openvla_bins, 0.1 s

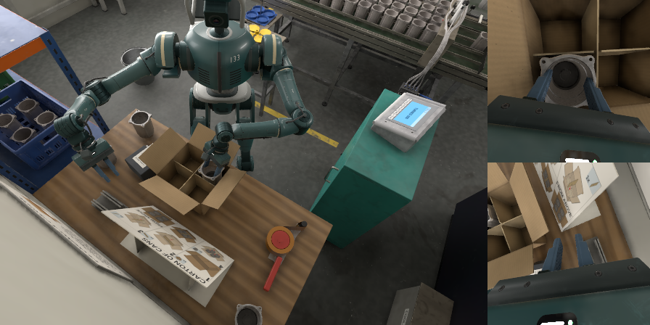R -460 45 924, 32 75 57, -68 61 -41, 24. L -136 30 1110, -31 67 67, -65 -66 36, 57. Base. Camera 1099, 4 -52 -85

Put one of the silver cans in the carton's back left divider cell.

128 128 128 128 128 128 56 128 130 133 128 128 128 155 128 128 128
